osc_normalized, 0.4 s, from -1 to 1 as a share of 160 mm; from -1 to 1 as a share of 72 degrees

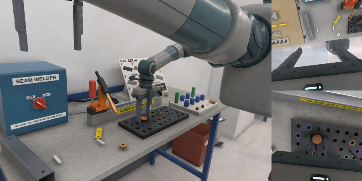R 493 45 34, 0 -1 -100, -1 -100 1, 56. L 419 510 398, 0 0 -100, 0 -100 0, 128. Base. Camera -98 726 444, 67 -69 -28, -71 -71 6

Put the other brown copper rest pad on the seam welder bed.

[0.000, -0.004, 0.290, 0.000, 0.000, 0.000, 0.12, 0.000, 0.000, 0.000, 0.000, 0.000, 0.000, -1.00, 0.000, 0.000, 0.000]
